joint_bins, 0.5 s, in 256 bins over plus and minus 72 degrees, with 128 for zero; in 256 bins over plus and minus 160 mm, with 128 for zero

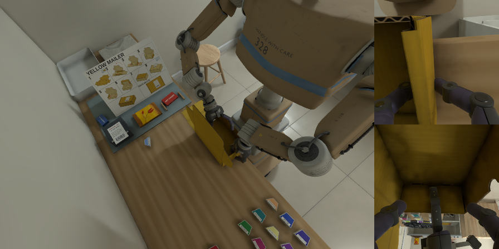R joints 46 25 -76 96 -47 -15 -43, 316 8 102, 2 67 -74, -100 3 1, 79, tips 0 -48 146, 0 48 147. L joints 69 11 -114 91 -59 -29 76, 328 120 24, 15 -3 -99, 4 100 -2, 3, tips 0 2 143, 0 -17 143. Torso joints 620. Base. Camera 615 285 950, -19 -44 -88, -81 57 -11

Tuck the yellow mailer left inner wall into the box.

121 108 122 92 145 140 107 161 128 128 128 128 128 128 128 128 128 128 128 128 128 0 128 128 128 128 128 128 128 128 128 128
